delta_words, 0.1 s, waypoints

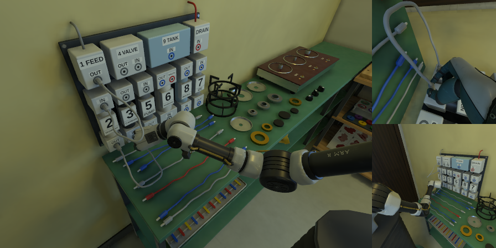R -168 584 537, -44 67 60, -81 0 -59, 3, tips 15 34 124, 16 60 125, 7 45 62, -10 43 56, -22 42 51. Base. Camera 1481, 1 67 74, 100 -1 0

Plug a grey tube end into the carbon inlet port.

R left 5 away 5 cw 1 close 3t502513496i502487495m500500500r500500500l501499501 B500500500
